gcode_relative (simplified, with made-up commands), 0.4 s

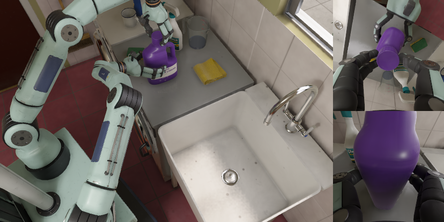R 711 239 970, 91 -22 -34, -23 -97 0, 88, tips 0 -59 176, 15 53 177, -15 51 177. L 729 237 1126, 0 0 -100, -21 98 0, 50, tips 0 37 176, 15 -35 178, -15 -35 178. Camera 178 -529 1998, 31 43 -85, 75 -66 -6

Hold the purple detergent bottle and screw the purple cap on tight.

T1 G91 G1 X-2.4 Y0.1 Z0.3 A0.0 B0.0 C0.0 S92.8
T1 M100 (thumb) 0.0 -3.8 0.0
T1 M100 (index) 0.0 5.0 0.0
T1 M100 (middle) 0.0 4.5 0.0
T2 G91 G1 X0.1 Y0.6 Z6.5 A0.0 B-0.1 C2.3 S54.3
T2 M100 (thumb) 0.0 4.5 -0.2
T2 M100 (index) 0.0 -4.3 0.1
T2 M100 (middle) 0.0 -4.5 0.1
